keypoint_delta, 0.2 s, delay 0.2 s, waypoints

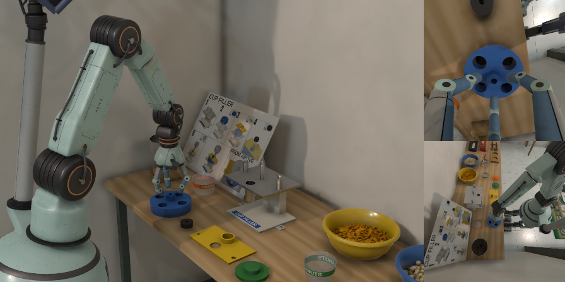R -140 753 1614, -1 100 0, -97 -1 24, 51, tips 0 -34 147, 29 17 147, -29 17 147. Base. Camera 1584, 0 34 94, 100 1 0

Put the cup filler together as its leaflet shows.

R500516501505501499496501502t500500500i500500500m500500500 B500500500
